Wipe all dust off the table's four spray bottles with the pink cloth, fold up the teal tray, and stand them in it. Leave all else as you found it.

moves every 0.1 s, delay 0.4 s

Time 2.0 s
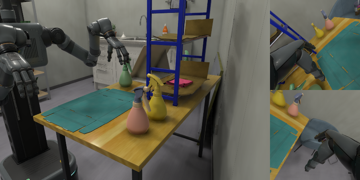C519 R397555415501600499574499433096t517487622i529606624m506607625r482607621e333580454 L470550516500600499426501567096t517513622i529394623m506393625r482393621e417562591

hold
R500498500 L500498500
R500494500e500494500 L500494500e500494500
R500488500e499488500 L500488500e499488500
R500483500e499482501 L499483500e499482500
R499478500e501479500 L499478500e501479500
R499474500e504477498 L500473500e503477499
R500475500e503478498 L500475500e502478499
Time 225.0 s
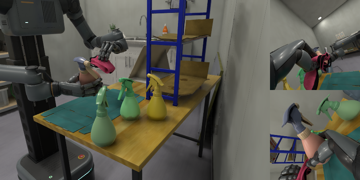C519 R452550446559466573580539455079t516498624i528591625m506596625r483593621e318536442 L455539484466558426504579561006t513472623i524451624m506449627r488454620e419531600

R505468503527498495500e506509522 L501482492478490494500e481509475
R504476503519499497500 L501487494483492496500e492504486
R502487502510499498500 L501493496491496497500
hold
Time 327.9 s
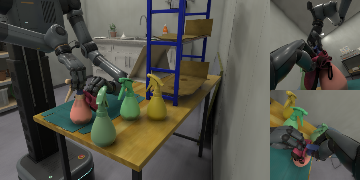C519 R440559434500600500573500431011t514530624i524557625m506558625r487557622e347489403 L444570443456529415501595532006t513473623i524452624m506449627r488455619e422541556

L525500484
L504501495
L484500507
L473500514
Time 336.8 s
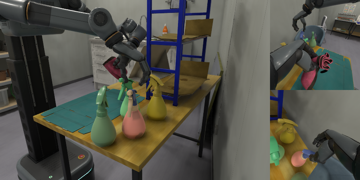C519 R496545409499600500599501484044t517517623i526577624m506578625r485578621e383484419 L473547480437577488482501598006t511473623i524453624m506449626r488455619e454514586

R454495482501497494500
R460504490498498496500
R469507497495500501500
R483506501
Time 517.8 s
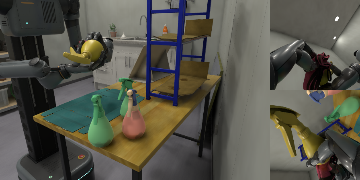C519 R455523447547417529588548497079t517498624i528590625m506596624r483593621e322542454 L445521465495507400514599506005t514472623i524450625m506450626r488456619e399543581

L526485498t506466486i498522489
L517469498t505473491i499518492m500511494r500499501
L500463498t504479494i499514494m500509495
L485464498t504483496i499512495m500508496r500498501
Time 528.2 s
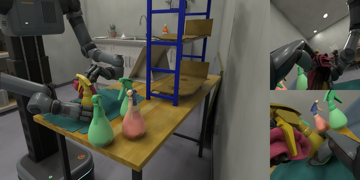C519 R449590445566534567572498431079t517498624i528591625m506596624r483593621e323531431 L440560454445543428510588546006t514473623i524450625m506451626r488455620e421542567

L522500482t506470489i499518491m500510494
L525500479t505477493i499513494m500508495r500499501
L512501489t504479494i499512495m500507496
L491501503t504476493i499515494m500509496
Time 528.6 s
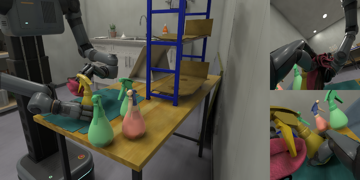C519 R449590446566535567572497431078t516499624i528591625m506596624r483594621e323531432 L434560458446543428510588546006t514473623i524451624m506451626r488456619e416543572

L478501514t505473491i499517492m500510494r500501500
L473501518t506469489i498518491m500511494r500501499
L487501508t506466487i498520490m500512493
L508501493t506468488i498519491m500511494
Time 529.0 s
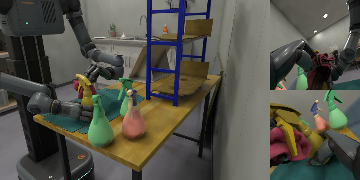C519 R449590445566534567572498431078t517499624i528591625m506596624r483593621e323531431 L440560454445543428510588546006t514473623i524450625m506450626r488455620e421542566

L522501482t506466487i498520490m500512493r500501500
L525501479t505473492i499516493m500509495r500499500
L511500488t504480494i499512495m500507496r500499501
L492500503t504476493i499514494m500508496
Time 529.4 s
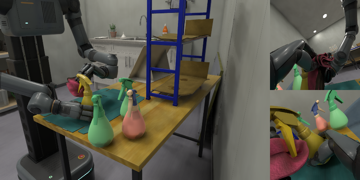C519 R449590446566535567572497431077t515500624i528591625m506596624r483594621e323531431 L433560459446543428510588546006t514473623i524451625m506451626r488456619e414543573

L478501514t505472491i499516493m500510495
L473501518t506469489i499518491m500511494r500501499
L486501508t506465487i498520490m500512493r500502499
L507501493t507462485i498521489
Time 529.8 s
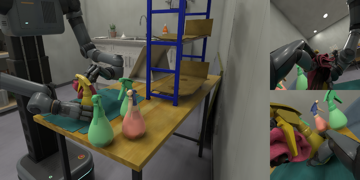C519 R449590445566534567572497431077t516499624i528591625m506596624r483593621e322531431 L438560455446543428510588546006t514474623i524451624m506451626r488455620e419542567

L522501483
L525501479t506470489i499518491m500510494
L518505484t505476493i499514494m500508496r500499500
L506512494t505473491i499516493m500509495
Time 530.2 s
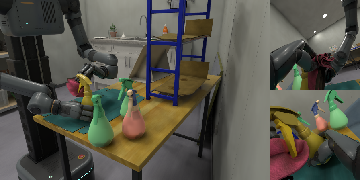C519 R449590445565535567572497431077t515500624i528591625m506596624r483594621e323531431 L434560458446543428510588546005t514473623i524451624m506451626r488456619e415543571

L499516498t505469489i498519491m500511494
L501515495t506466487i498520490m500512493r500501500
Rt503536500 L509510489t507463485i498522489m500513493
L518505484
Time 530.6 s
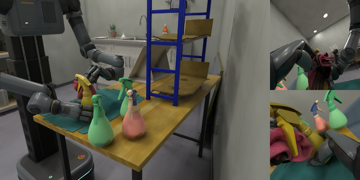C519 R449590445566534567572497431077t516500624i528591625m506596624r483593621e323530431 L441562453445543428510588546006t514473623i524451624m506451626r488456619e421542564

L521501482r500501499
L521501482
L511502490m500512493
L495502501
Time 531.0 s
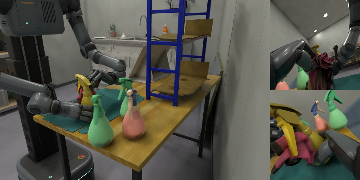C519 R449590445566534567572497431077t519500625i528592624m506597625r483593621e323530431 L443566451445543428509589546005t514473623i524452624m506451626r488456619e422542561

L483503509
L478502513
Rt499534499 L488501506
Rt499534499 L506500494
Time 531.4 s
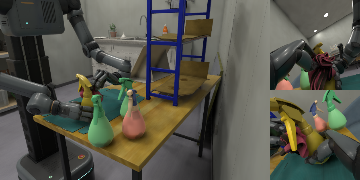C519 R449590444566534567572498431077t524502625i528594624m506597625r483593621e323530430 L448565448445544429510588546005t515473623i524452624m506451626r488457618e426540556

L517498485
L521496482
R498505506 L511492490
L493487503
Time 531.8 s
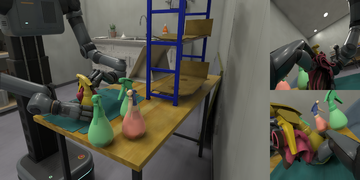C519 R449590445566535567572496431077t521502625i528593624m506597625r483594621e323530431 L444565451445543428510588546005t515473623i524452624m506452626r488457618e423541559

L481485512
L477487516
L487493509
Rt501534499r500493501 L503495496
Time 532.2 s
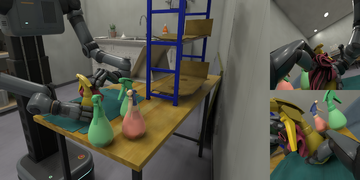C519 R449590444566534567572498431077t524502625i528593624m506597625r483593621e323530431 L449563448445544429510588547005t515474624i524452624m506451626r488457618e427540555

L514495486
Rt502534499 L518496484
L509496492
L494497504
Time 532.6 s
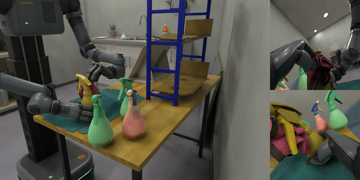C519 R449590445566535567572496431077t520502625i528593624m506597625r483594621e323530431 L444558452446544428510588546005t514473623i524452624m506451626r488457618e421542563

L483497512
L480497514
Rr500495500 L490498506
L506500493
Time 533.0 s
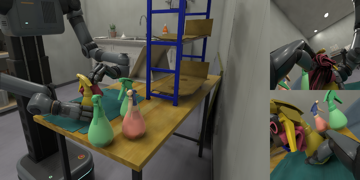C519 R449590444566535567572497431076t524502625i528593624m506597625r483592621e323530431 L448557448445544429510588546005t514473623i524452624m506451626r488457618e425540558

L512500489
L507500493
hold
hold
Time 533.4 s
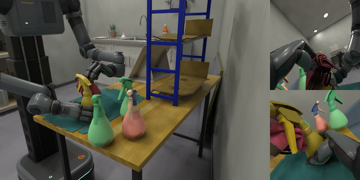C519 R449590445566535567572495431076t522502625i528592624m506597625r483593621e323530431 L443556452446544428510588546005t514473623i524452624m506451626r488457618e420542564

hold
hold
hold
Rt500534499r500495500 L505492508501500499500
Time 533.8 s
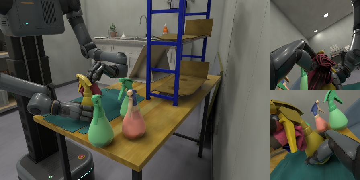C519 R449590445566535567572496431076t523502625i528593624m506597625r483593621e323530431 L446556450445543428510588546005t514473623i524452624m506451626r488457618e423541561

L510485514504500497500
L506482510511500492500
L497481502519500486500t506465486i498520490m500511493r500499501
L489479493525500481500t506464486
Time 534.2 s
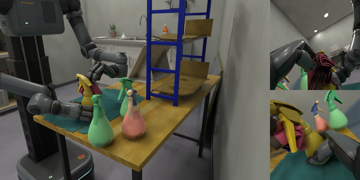C519 R449590445566535567572496431076t523502625i528592624m506597625r483593621e323530431 L447555451446544429510588547005t514473623i524452624m506451626r488457618e423541562

L486480487527500478500t506467488i499518491m500510494
L485481486528500478500t505470490i499516493m500509495
L485482486527500479500t506467487i499518491m500510494
L483482487526501478500t507463485i498520490m500511493
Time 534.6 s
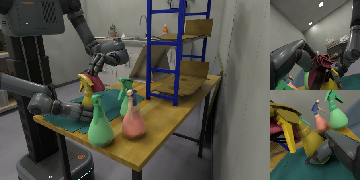C519 R449591445566535567572495431076t523502625i528592624m506597625r483593621e323531431 L447549453454565440522574564005t514474624i524452624m506452625r488457619e428539569

L481483488525501476500t507461484i498520489m500512493r500501499
L482489495516503477500
L483497503506507481500
Rt501534499r500494501 L487512507499508487500
